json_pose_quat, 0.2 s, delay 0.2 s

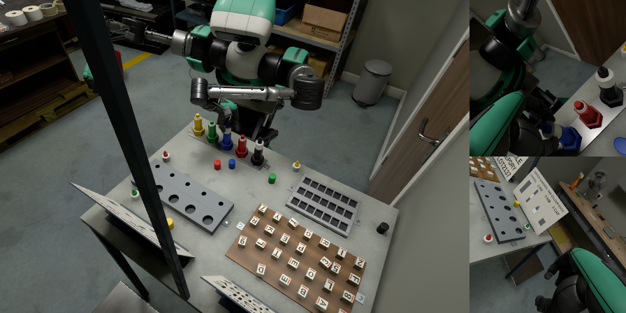R 549 -308 1062, 0 0 -100, 90 43 0, 17, tips 15 24 124, 15 69 125, 6 43 74, -10 40 66, -22 39 60. L 416 76 968, 0 0 -100, 94 -33 0, 20, tips 15 -29 124, 24 -64 125, 6 -64 125, -10 -43 56, -22 -42 51. Base. Camera 1084 399 1639, -61 -26 -75, -43 90 3
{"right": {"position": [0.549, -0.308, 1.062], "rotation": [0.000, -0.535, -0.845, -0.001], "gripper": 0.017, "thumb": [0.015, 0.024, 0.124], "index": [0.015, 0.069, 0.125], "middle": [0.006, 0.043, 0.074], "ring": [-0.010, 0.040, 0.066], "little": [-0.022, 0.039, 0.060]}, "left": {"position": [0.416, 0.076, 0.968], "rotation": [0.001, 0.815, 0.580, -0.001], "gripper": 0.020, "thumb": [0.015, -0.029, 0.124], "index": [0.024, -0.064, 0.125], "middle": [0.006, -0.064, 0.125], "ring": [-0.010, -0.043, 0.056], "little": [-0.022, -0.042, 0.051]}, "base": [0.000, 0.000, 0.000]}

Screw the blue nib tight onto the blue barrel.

{"right": {"middle": [0.006, 0.044, 0.075], "ring": [-0.010, 0.040, 0.065], "little": [-0.021, 0.039, 0.060]}, "left": {"position": [0.416, 0.075, 0.967], "rotation": [0.002, 0.793, 0.609, 0.001], "gripper": 0.022, "thumb": [0.014, -0.028, 0.124], "index": [0.024, -0.065, 0.125], "middle": [0.006, -0.065, 0.125], "ring": [-0.010, -0.042, 0.056], "little": [-0.021, -0.041, 0.052]}}
